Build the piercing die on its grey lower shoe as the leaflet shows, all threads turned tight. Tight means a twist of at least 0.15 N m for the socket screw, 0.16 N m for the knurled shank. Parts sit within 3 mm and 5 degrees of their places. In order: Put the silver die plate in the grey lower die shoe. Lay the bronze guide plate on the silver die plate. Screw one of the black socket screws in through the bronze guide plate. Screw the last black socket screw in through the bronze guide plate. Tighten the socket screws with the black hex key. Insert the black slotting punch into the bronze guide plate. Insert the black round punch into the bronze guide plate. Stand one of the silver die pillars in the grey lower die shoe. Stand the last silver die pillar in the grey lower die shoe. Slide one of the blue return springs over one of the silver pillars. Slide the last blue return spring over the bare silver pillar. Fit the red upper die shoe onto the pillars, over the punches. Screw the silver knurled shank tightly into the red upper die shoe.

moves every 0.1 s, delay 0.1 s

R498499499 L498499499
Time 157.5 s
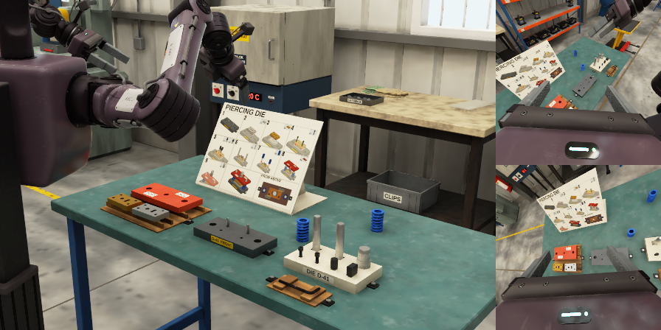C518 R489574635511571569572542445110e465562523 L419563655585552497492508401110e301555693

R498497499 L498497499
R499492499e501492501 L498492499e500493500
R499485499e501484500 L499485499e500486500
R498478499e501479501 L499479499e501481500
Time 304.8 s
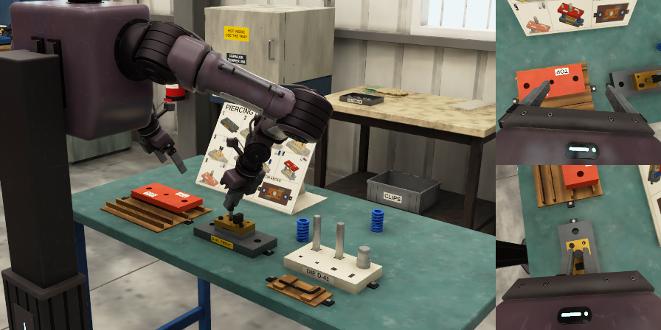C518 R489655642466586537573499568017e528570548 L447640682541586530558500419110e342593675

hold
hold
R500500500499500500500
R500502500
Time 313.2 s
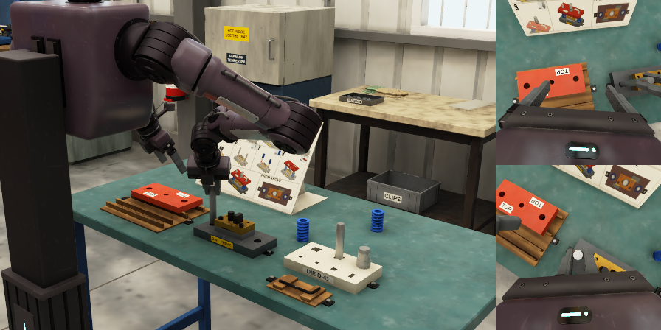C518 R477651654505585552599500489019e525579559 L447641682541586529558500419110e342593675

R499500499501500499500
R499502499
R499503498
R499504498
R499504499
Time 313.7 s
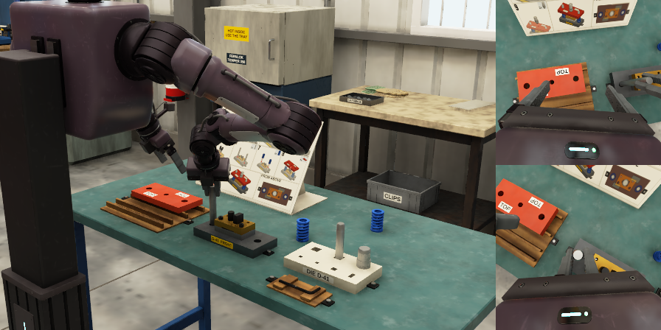C518 R477652654506585553599499489019e524580559 L447641682541586529558500419110e342593675

R500504499
R500504499
R500504499
R500504499
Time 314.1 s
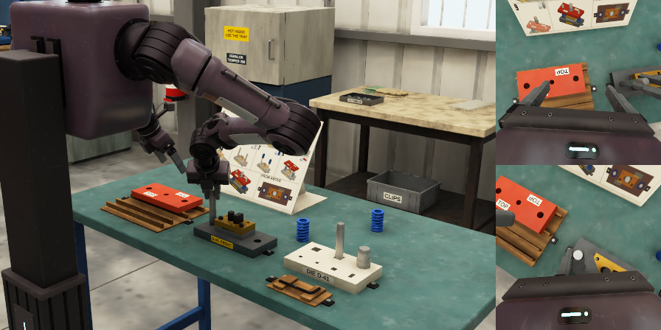C518 R476654654506585553599500490019e524580559 L447641682541586529558500419110e342593675

R500504499
R500504499
hold
R500500499
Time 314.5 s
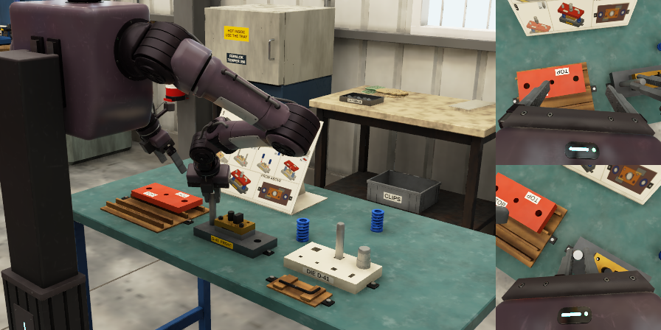C518 R477656654506585553599500490019e524580558 L447641682541586529558500419110e342593675

hold
hold
R500499499
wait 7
R500499499500500500511
hold
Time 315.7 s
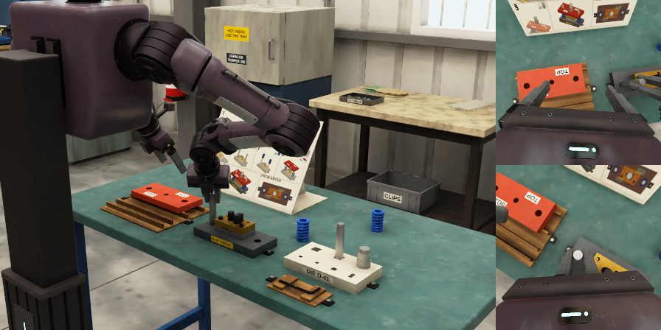C518 R477656654506585553599500490019e524580558 L447641682541586529558500419110e342593675

hold
hold
hold
hold
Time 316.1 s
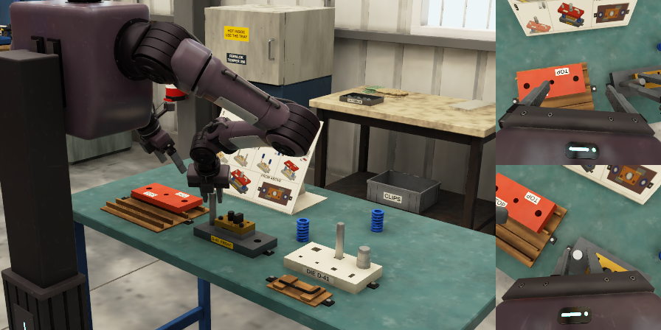C518 R477656654506585553599500489030e524580558 L447641682541586529558500419110e342593675

hold
R499491499
R499481499
R505472496500501500500
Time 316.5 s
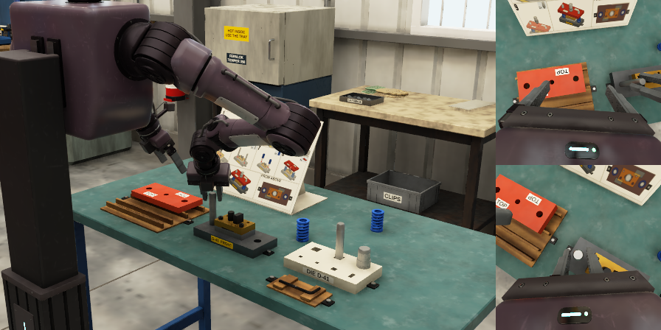C518 R477654654506585553599500490030e524580558 L447641682541586529558500419110e342593675

R512468491500503500500
R526471482500505500500
R541479473500507500500
R550487468500510500500
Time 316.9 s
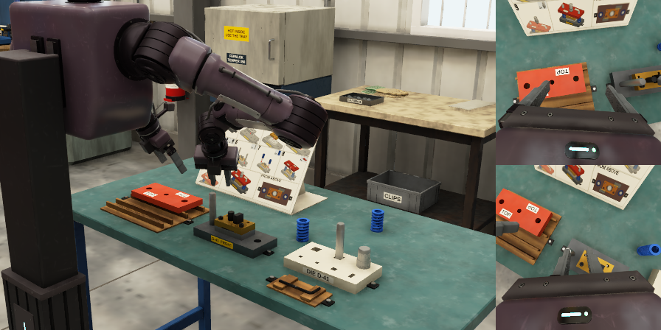C518 R485641649509585552599500484030e527575553 L447641682541586529558500419110e342592675

R552493466500511500500
R551497466500511500500
R552499467500512499500
R552500467500513499500
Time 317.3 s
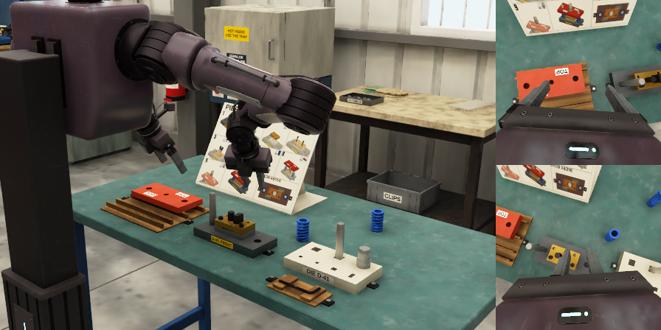C518 R508639634517585550595500468030e528562533 L447640682541586530558500419110e342592675

R551500466500513500500
R551500466500512500500
R552500466500512500500
R552502466500512500500
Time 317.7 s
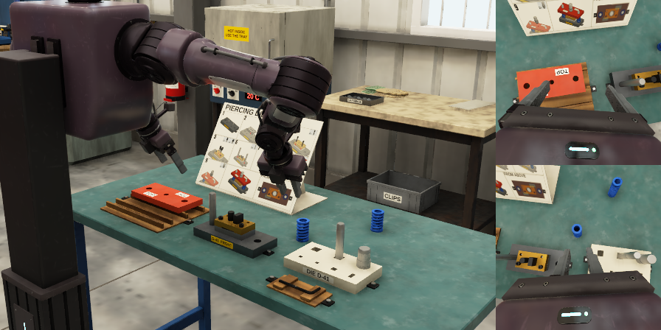C518 R532639619527585546587500450030e523550519 L447641682541586530558500419110e342593675

R551505466500511499500
R547513468500509499500
R541521472500507500500
R526525482500505500500
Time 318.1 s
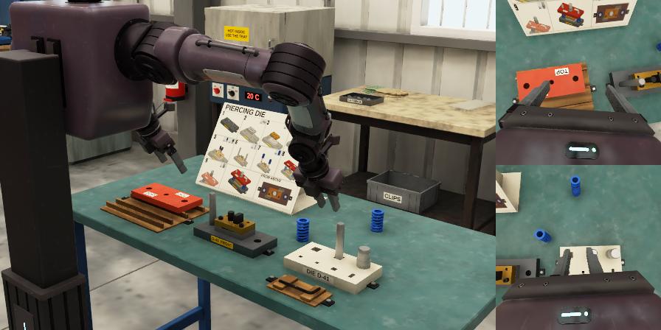C518 R554643605533585541578500437030e520544512 L447640682541586530558500419110e342593675

R510526492500503499500
R501523498
R498520499
R498512500
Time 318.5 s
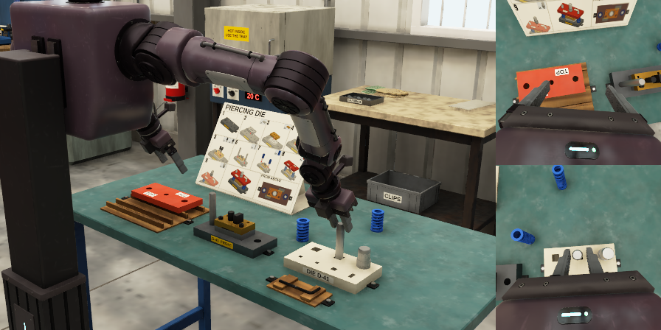C518 R560655602535585540576500435030e521548515 L447641682541586530558500419110e342593675

hold
hold
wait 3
R498498501
R498498502
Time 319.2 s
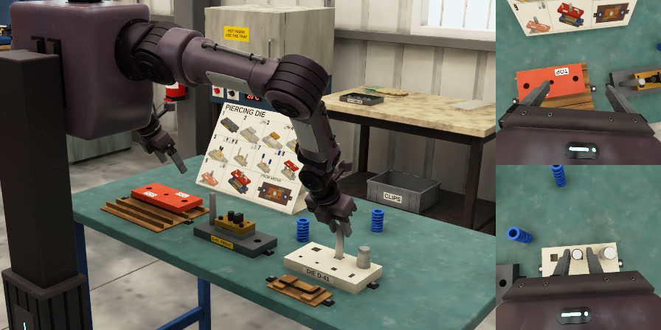C518 R559657602535585540576499434030e522549516 L447641682541586530558500419110e342593675

hold
hold
R499499500500500500470
hold
hold
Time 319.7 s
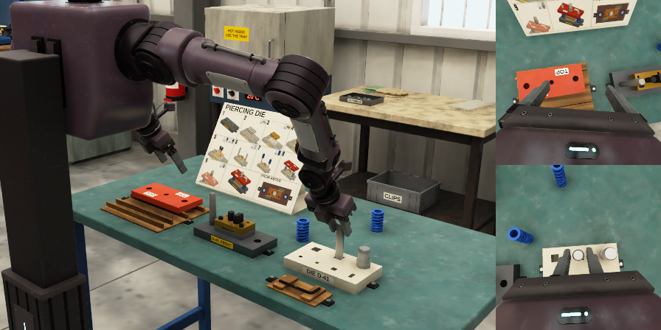C518 R559657602535585540576499434030e522550516 L447640682541586530558500419110e342593675

hold
R498498499
R498491499
R498480500
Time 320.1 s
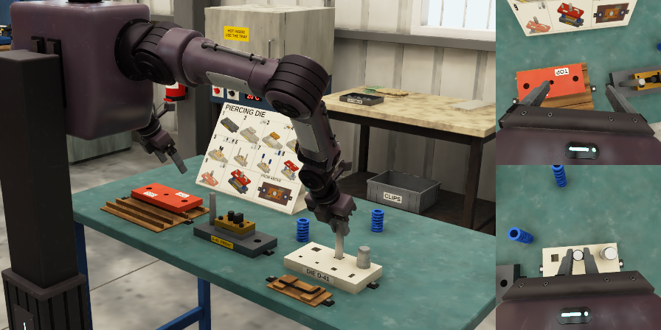C518 R559656602535585540576499434019e522550516 L447641682541586530558500419110e342593675

R492471504500499500500
R482468508500497500500
R468473515500494500500
R455481521500492500500
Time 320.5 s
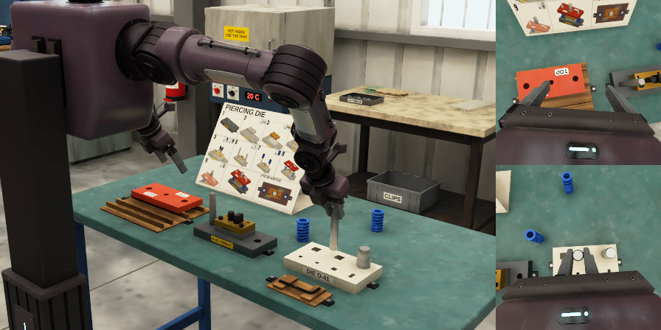C518 R554645604534585541578499437019e520545513 L447640682541586530558500419110e342592675

R448489525501490500500
R447494527501489500500
R447498526500489500500
R446501525500489500500e509519519
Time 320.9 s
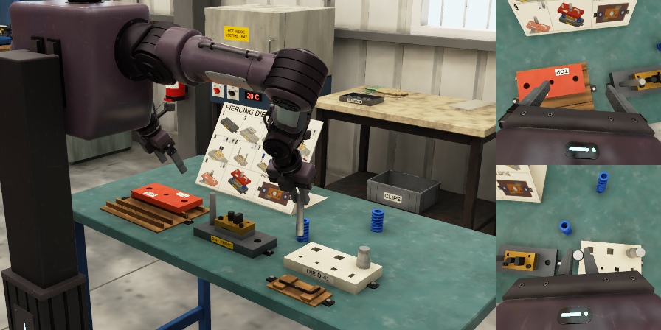C518 R532641616527585546586500450019e521546514 L447641682541586530558500419110e342593675

R447507524501490500500
R452511523501491500500
R465517515500494501500
R483519507500497501500
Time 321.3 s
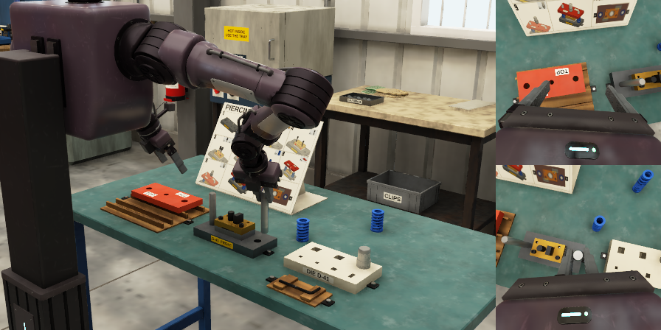C518 R509646626520585549593500463019e525559525 L447641682541586530558500419110e342593675

R494513501
R497505499
hold
hold
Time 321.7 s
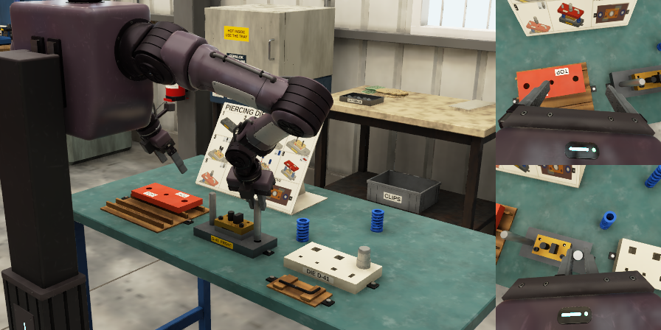C518 R508650627519585550593500464019e525561526 L447640682541586530558500419110e342593675

hold
R500499499500500499500
hold
R499501499
R499503499
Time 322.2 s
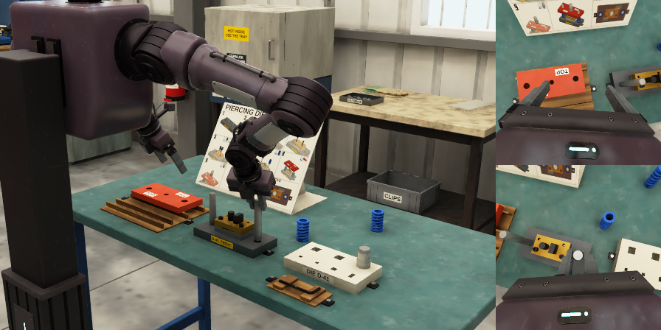C518 R508651627519585549593500464019e525561526 L447641682541586529558500419110e342593675

R499504499
R499504499
R498504499
R499504499
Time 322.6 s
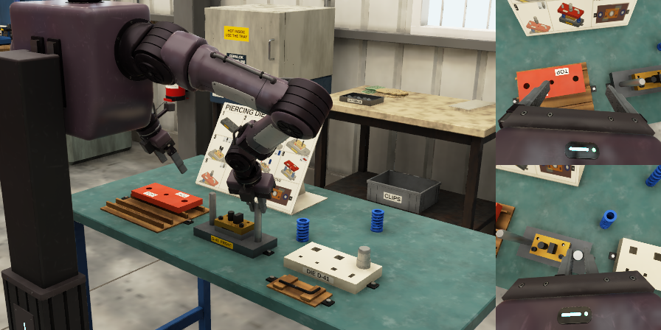C518 R508653627519585550593500464019e525562526 L447641682541586530558500419110e342593675

R499504499
R499504499
R499503499
R499503499
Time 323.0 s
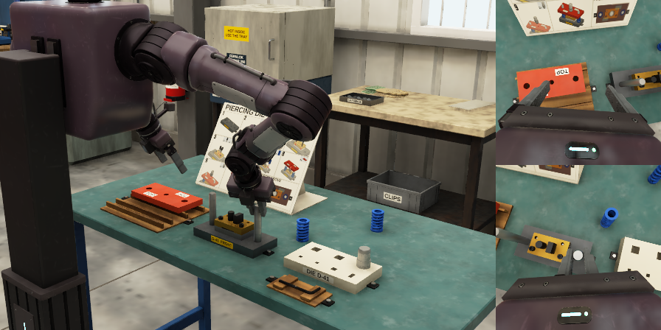C518 R508655627519585550593500464019e525563527 L447641682541586530558500419110e342593675

R499502499
hold
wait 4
R499499498
hold
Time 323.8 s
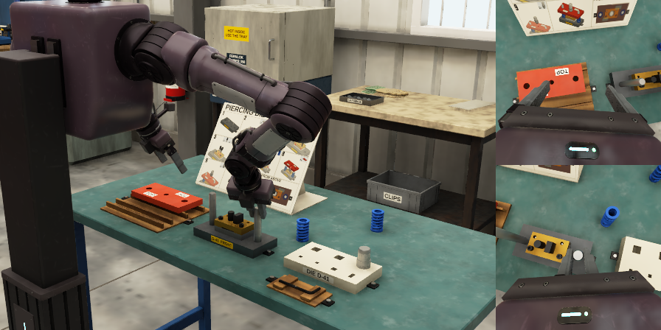C518 R508656627519585550593500464019e525564527 L447641682541586530558500419110e342593675

hold
R500500499500500499531
hold
hold
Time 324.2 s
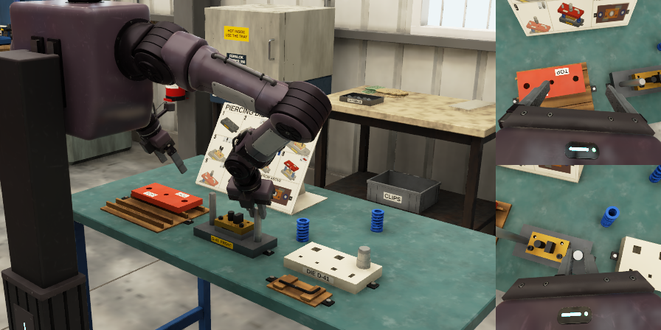C518 R508656627520584550593500464019e525564527 L447641682541586530558500419110e342593675

hold
hold
hold
R498499499
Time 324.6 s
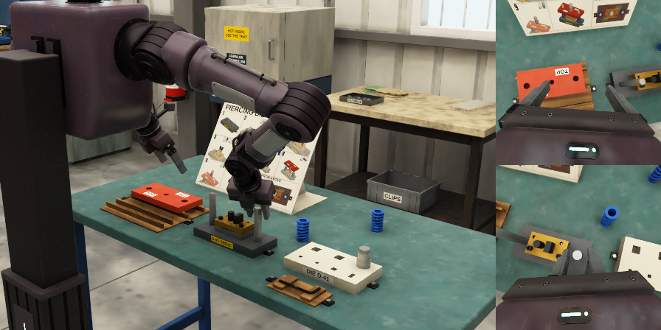C518 R509656627520584550593499464042e525564527 L447641682541586530558500419110e342593675

hold
R498496499
R499487499
R500478500
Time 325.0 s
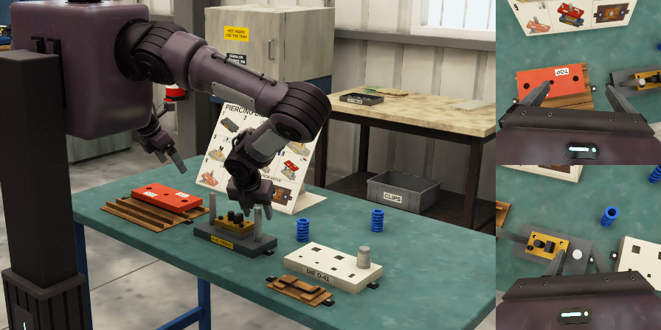C518 R508656626520584550593499464050e525563527 L447641682541586530558500419110e342593675

R502472501500502500500
R511474505500505500500
R527483513499509500500
R540494520499513501500
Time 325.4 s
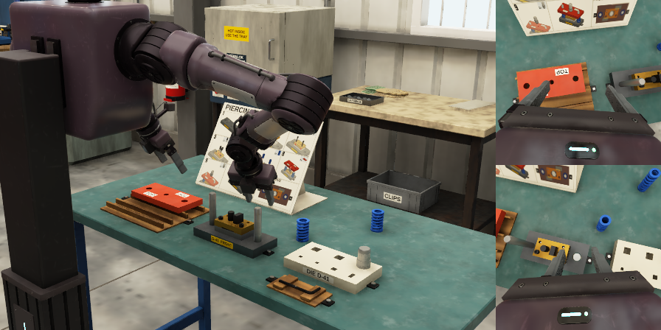C518 R512644628523584549591499459050e526560527 L447640682541586530558500419110e342593675

R545506523500515501500
R544516522499516500500
R541523519499515500500e504517530
R533524515500512500500
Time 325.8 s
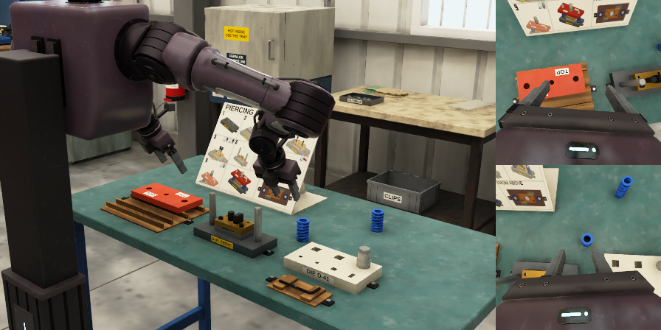C518 R530647637531585542581500442050e528565535 L447641682541586529558500419110e342593675

R519522508500508499500
R507517503500504499500
R502508500
hold
